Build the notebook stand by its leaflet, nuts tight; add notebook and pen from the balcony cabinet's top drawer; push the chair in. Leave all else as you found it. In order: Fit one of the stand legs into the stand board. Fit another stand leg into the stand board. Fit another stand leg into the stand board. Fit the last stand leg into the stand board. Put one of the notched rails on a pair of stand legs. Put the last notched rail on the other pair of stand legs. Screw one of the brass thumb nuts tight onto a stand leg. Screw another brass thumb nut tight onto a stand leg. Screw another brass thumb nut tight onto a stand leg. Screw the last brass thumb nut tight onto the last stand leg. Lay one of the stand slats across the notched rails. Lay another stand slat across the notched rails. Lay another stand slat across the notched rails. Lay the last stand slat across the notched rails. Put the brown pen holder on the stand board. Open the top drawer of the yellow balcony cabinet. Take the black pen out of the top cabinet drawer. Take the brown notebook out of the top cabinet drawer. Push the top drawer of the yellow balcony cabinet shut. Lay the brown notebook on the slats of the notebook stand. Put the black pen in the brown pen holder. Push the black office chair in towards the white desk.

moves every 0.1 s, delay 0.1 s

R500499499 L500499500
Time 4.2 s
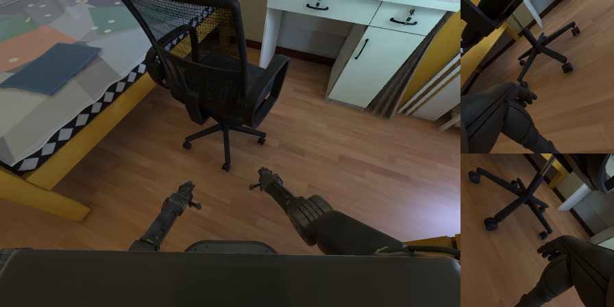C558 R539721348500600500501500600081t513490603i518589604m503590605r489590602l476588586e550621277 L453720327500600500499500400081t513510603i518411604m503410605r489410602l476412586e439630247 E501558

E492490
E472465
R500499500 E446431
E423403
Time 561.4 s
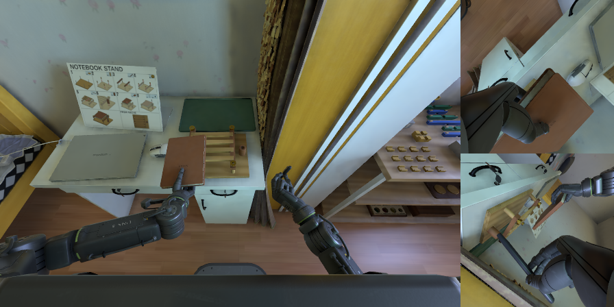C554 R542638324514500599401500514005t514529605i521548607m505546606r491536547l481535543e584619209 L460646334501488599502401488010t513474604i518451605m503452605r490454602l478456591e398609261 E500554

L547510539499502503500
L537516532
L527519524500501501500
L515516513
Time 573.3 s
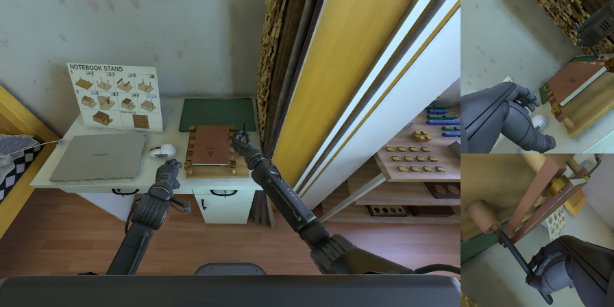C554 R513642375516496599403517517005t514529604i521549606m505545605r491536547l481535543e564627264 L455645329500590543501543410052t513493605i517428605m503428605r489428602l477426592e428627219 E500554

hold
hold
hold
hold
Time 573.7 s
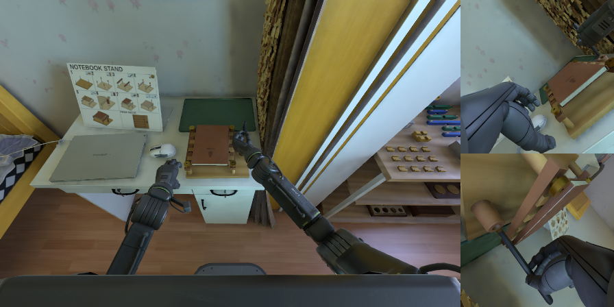C554 R513642375516498599404522517005t514529604i521549606m505545605r491536547l481535543e567626266 L455645329500590543501543410052t513493605i517428605m503428605r489428602l477426592e428627219 E500554

R499501499
R499503499
R499506499501500500500
R500507499
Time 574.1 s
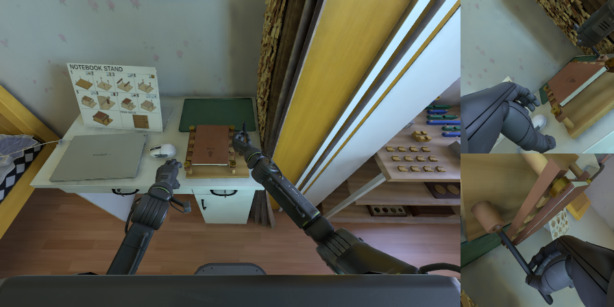C554 R512643375516498599404522516005t514529604i521549606m505545605r491536547l481535543e567626266 L455645329500590543501543410052t513493605i517428605m503428605r489428602l477426592e428627219 E500554

R500508498
R500509498
R500512499
R500514499
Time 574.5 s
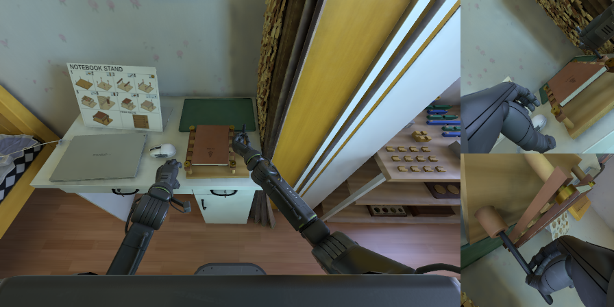C554 R513645375516497599404522517005t514529604i521549606m505545605r491536547l481535543e564627265 L455645329500590543501543410052t513493605i517428605m503428605r489428602l477426592e428627219 E500554

R500519498
R500522498
R500522498
R500519498
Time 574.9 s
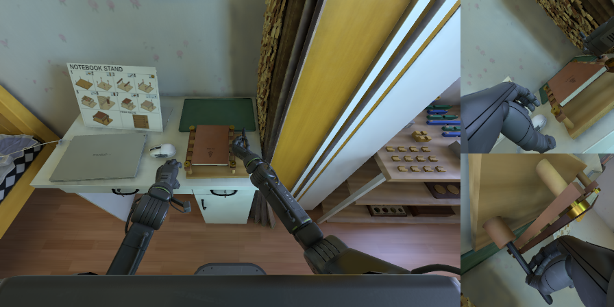C554 R513651375516497599404522517005t514529604i521549606m505545605r491536547l481535543e559628263 L455645329500590543501543410052t513493605i517428605m503428605r489428602l477426592e428627219 E500554

R500512498
hold
hold
hold
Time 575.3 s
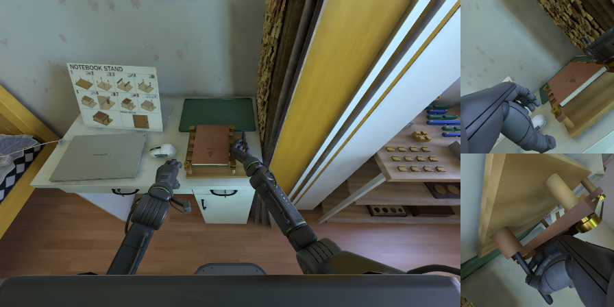C554 R512655375516497599404522517005t514529604i521549606m505545605r491536547l481535543e554629261 L455645329500590543501543410052t513493605i517428605m503428605r489428602l477426592e428627219 E500554

hold
Rt500507498i499497499m500497498
Rt499500500i500499500m500499500
Rt500499500i500501500m500501500
Rt500499500i500502500m500502500
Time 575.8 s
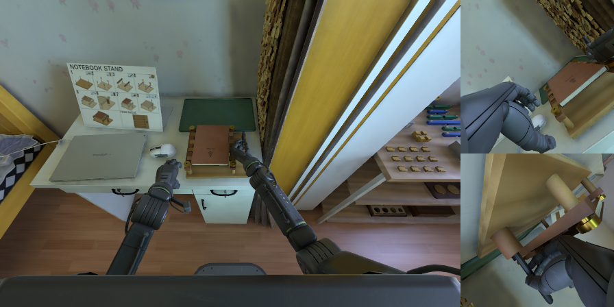C554 R512655375516497599404522517008t514528605i521549606m505546606r491536547l481535543e554629261 L455645329500590543501543410052t513493605i517428605m503428605r489428602l477426592e428627219 E500554

Rt500498500i500503500m500502500
Rt500498500i500503500m500503500
Rt500492500i500508500m500510500r500499503l500499503
Rt499492500i499509500m500512500
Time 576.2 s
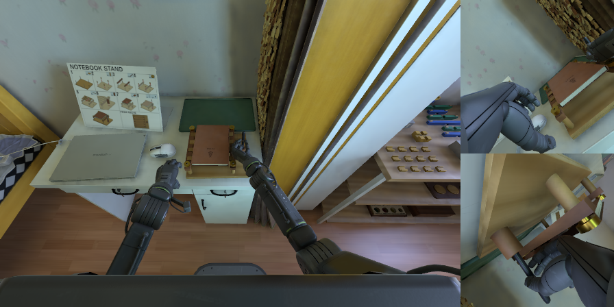C554 R512655375516497599404522517013t514525605i521552606m505549606r491536547l481535543e554629261 L455645329500590543501543410052t513493605i517428605m503428605r489428602l477426592e428627219 E500554

Rt499495500i499507500r500498506l501498505
Ri499503499l500500503
Ri500500499r500500503
Rr500500502l500500501
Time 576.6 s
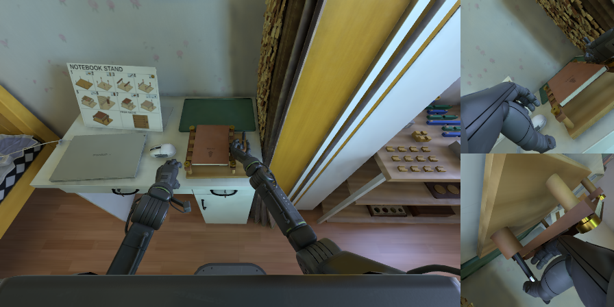C554 R512655375516497599404522517028t513519605i520560605m505560606r491534553l481534548e554629261 L455645329500590543501543410052t513493605i517428605m503428605r489428602l477426592e428627219 E500554

Rr500500502l500500501
hold
Rl501500501
Rr500500501
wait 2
R503496490t500495500i500505500m500505500l500499501
R505492479t500489500i500511500m500510500
R507486468t500484500i500516500m500515500
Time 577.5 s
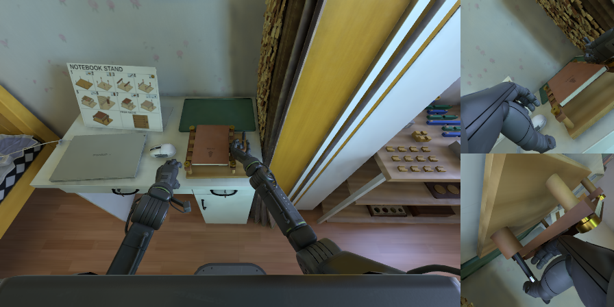C554 R512655374516497599404522517030t513518605i520560605m505561606r491534555l482533549e555629261 L455645329500590543501543410052t513493605i517428605m503428605r489428602l477426592e428627219 E500554

R508480460500501501500t500485500i500514500m500514500
R511474455497503507500
R514471453494506514500m500504499
R516475458491510522500
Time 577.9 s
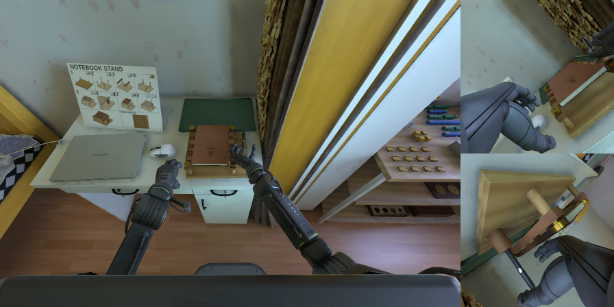C554 R515650364517498598404521517063t513502605i520577605m506577606r491534556l482533550e564630252 L455645329500590543501543410052t513493605i517428605m503428605r489428602l477426592e428627219 E500554

R517482464488513528500
R518488470487515532500
R519491474486516534500
R520492475486516535500
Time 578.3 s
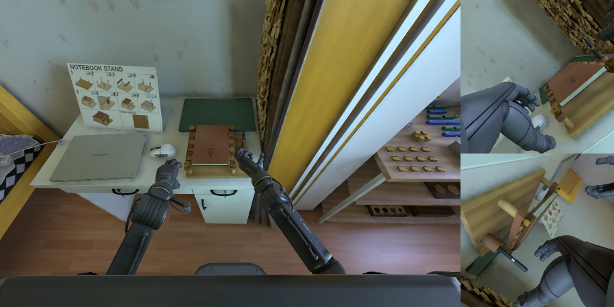C554 R520644352527516595404498527065t513500605i520578605m506578605r491534556l482533550e568631240 L455645329500590543501543410052t513493605i517428605m503428605r489428602l477426592e428627220 E500554

R520492476485517535500
R520493476485517535500
R520493476485517534500
R521493476485516534500
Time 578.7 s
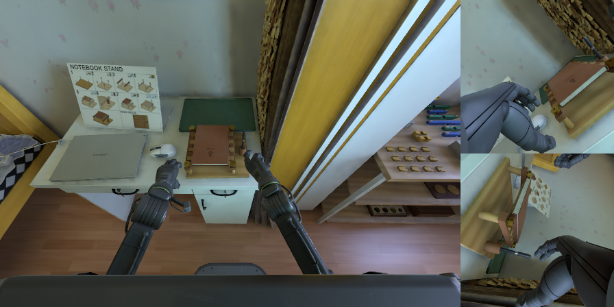C554 R526643344531542585416470546065t513500605i520578605m506578605r491534556l482533550e563631229 L455645329500590543501543410052t513493605i517428605m503428605r489428602l477426592e428627220 E500554

R521493476486516534500
R521493477486516535500e490495475
R521494477485516535500e500495479
R522494477485516534500e513494484
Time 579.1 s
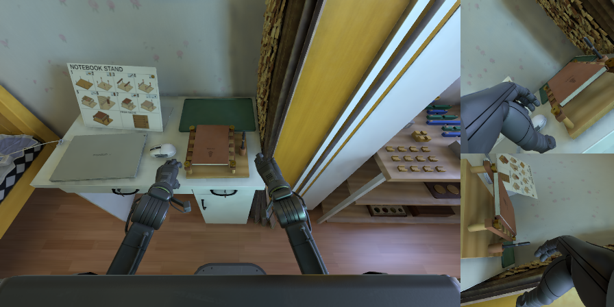C554 R533641336524566571441452565065t513500605i520578605m506578605r491534556l482533550e559629220 L455645329500590543501543410052t513493605i517428605m503428605r489428602l477426592e428627220 E500554

R522495477485516534500e523493487
R522495477485516533500e528492488
R520495478486515531500e529491489
R514496484490511523500e521493493
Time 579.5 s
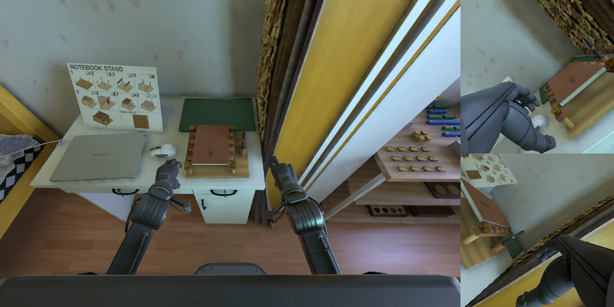C554 R539640329507583556473448581065t513500605i520578605m506578605r491534556l482533550e565627215 L455644329500590543501543410052t513493605i517428605m503428605r489428602l477426592e428627220 E500554

hold
hold
hold
hold
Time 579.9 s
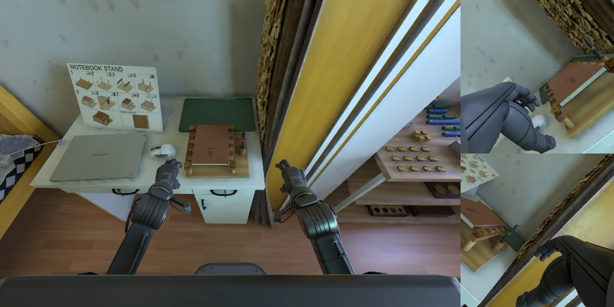C554 R542640325495588548491452587065t513500605i520578605m506578605r491534556l482533550e570626214 L455644329500590543501543410052t513493605i517428605m503428605r489428602l477426592e428627220 E500554

hold
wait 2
B497501500
B491502500
B484503500
